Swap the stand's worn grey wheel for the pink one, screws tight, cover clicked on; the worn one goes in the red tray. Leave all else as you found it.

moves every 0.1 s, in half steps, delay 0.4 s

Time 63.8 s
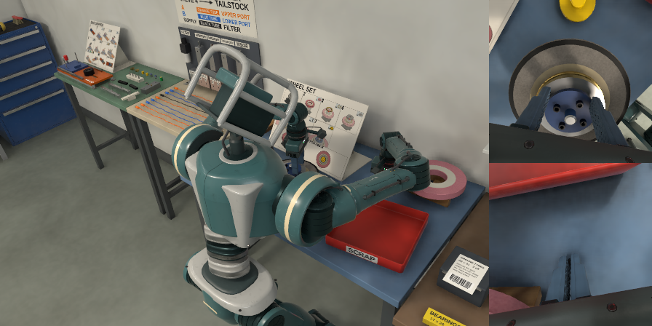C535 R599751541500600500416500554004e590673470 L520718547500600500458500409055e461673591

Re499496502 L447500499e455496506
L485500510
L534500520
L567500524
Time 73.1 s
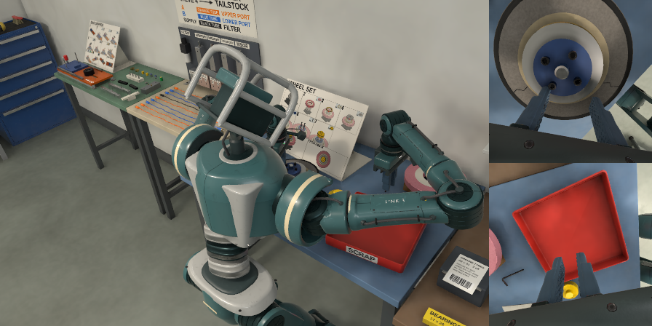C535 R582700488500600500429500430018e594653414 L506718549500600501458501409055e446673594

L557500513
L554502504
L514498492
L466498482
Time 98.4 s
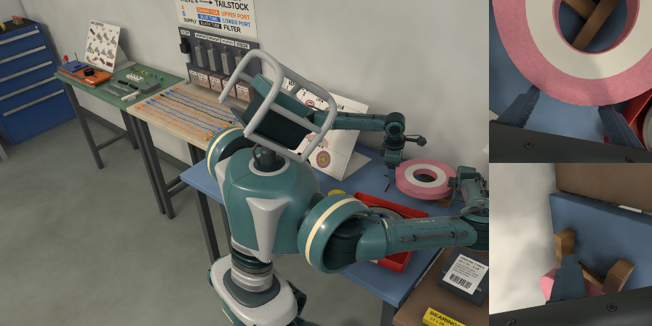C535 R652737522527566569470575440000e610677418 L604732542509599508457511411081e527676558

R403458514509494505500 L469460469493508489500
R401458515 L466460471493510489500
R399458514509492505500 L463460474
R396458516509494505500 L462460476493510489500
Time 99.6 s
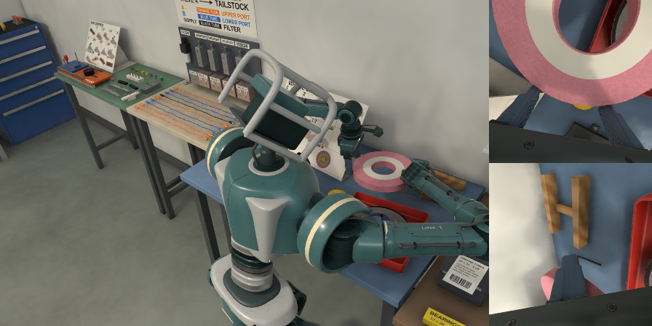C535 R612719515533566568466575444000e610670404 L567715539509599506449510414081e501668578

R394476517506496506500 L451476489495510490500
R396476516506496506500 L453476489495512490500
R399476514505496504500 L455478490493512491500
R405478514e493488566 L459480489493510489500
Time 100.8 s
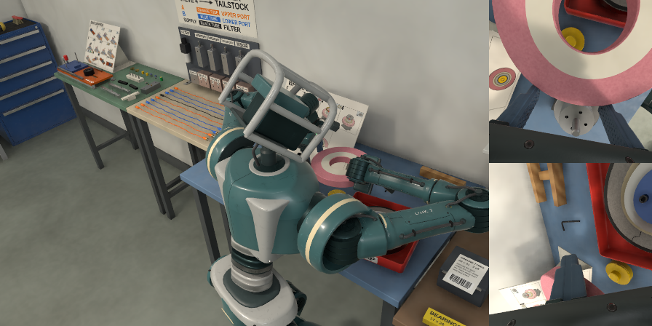C535 R578710514538566565461575447000e609668424 L536707543510599505441509419081e471665585

B500501501
B499502502
B498503504
B497505506
B497506507
B497507508
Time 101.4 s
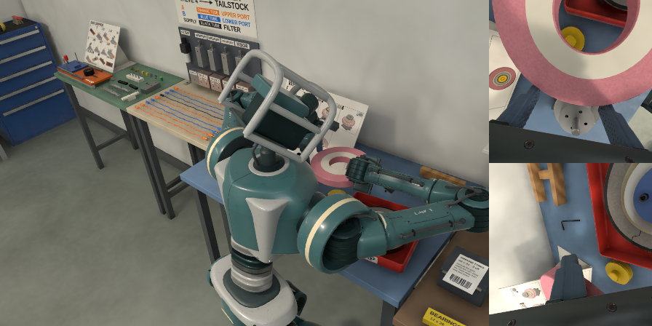C535 R577710514538566565461575446000e609668425 L535707543509599505442509419081e470665585

B496507508
B496508509
R471488514 B496509510
B495509511
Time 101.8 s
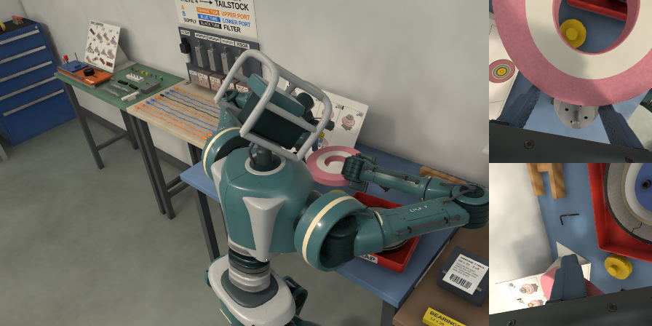C535 R574710517537566565462575446000e608668428 L531707545509599505443509418081e466665586

B495509511
R470488513 B496509510
B496508509
B496507509
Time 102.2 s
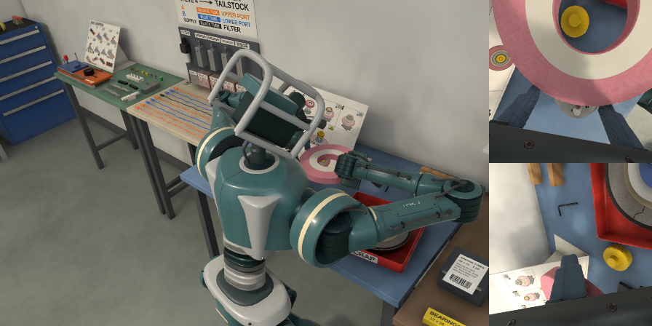C535 R568711522534566567464575444000e604668434 L524707549509599505446509416081e457665587

B496507509
B497506507
B498505506
B498504504
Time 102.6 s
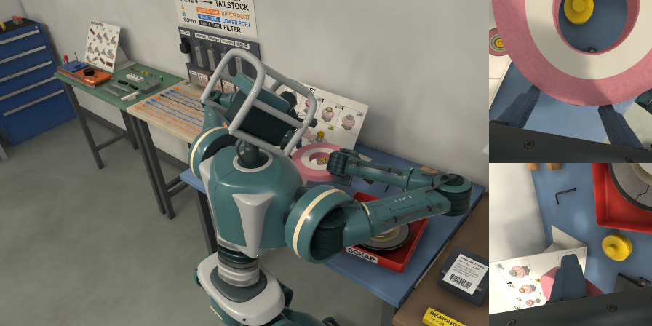C535 R563711526533566568465575443000e602668439 L518707551509599505448509415081e451665588

B498503503
hold
B498504505
B494511513
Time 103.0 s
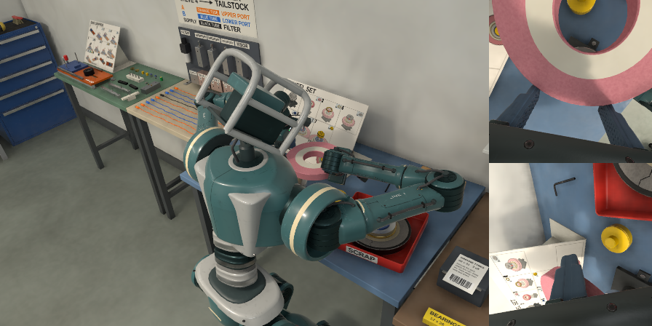C535 R559711529531566568467575443000e599668443 L514707553509599506450509414081e445665589

B490519522
B488523526
B490520524
B493513516
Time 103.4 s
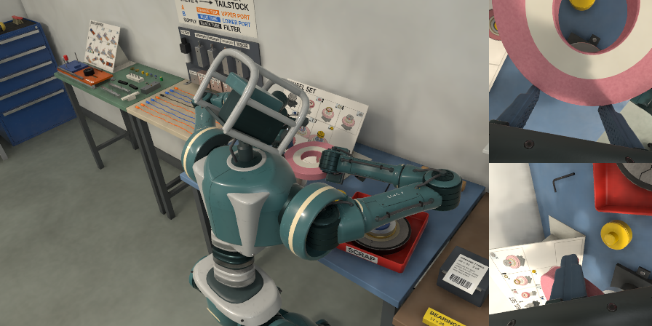C535 R556711530530566569467575442000e598668444 L511707554509599506451509413081e443665589

hold
hold
hold
hold
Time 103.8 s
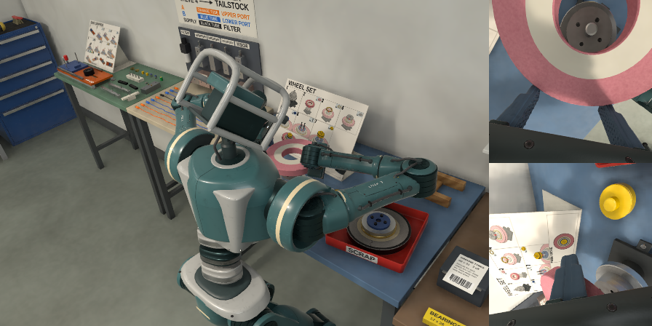C535 R540710540525566571472575440000e588668459 L493707561509599506458509410081e421665590

hold
hold
hold
R468506511 L520508486
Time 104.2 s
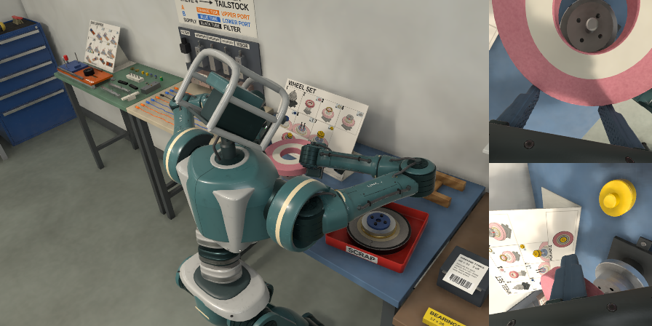C535 R541711540525566571472575440000e589668458 L494707560508599507458509410081e422665590

R466522510 L520526486
R466530510 L520532486
R466528510 L520530486
R466528510 L521530485
R465526512 L520528486
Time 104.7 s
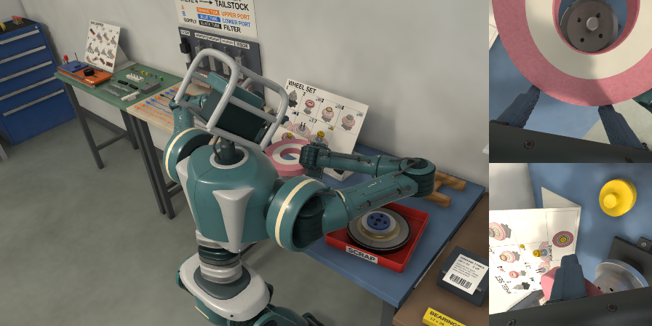C535 R540712540525566571472575440000e589669458 L493708560509599507458510410081e421666590

R465512512 L520514486496506488500
R466496510 L521498485
hold
hold
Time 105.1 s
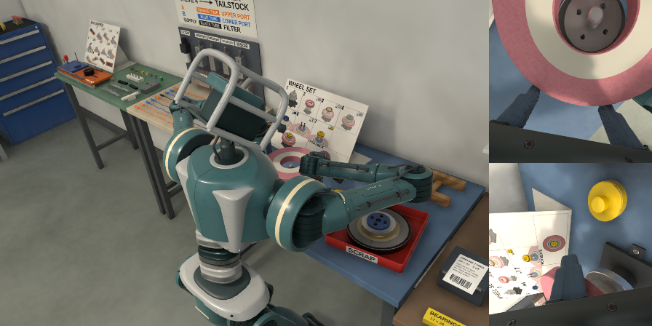C535 R540721540525566571472575440000e588675459 L493717560508599507458510410081e420670589

hold
R469490509 L524494484
R470494508 L525496482
R468496506 L525498482
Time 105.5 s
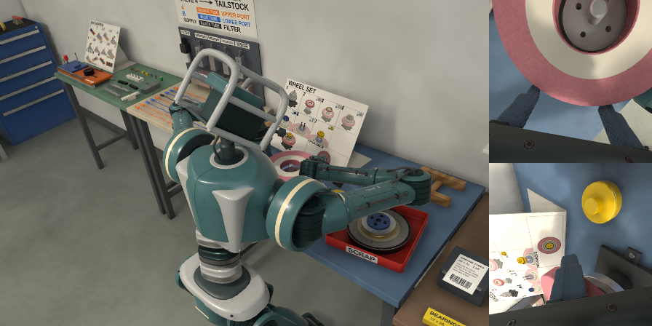C535 R540724540525566571472575440000e588677459 L493720560508599507458509410081e420671589

R467496508 L524500484
R466498510 L523500486
R466496510 L523498486
R468494511 L523496486
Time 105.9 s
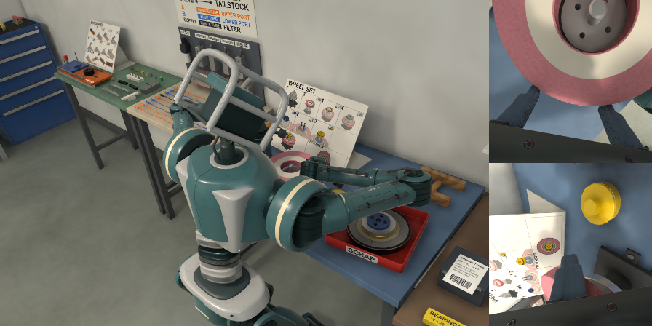C535 R540725540525566571472575440000e588678459 L493721560508599506458509410081e420672589

hold
hold
R467500513 L523502486
R465512512 L523514486
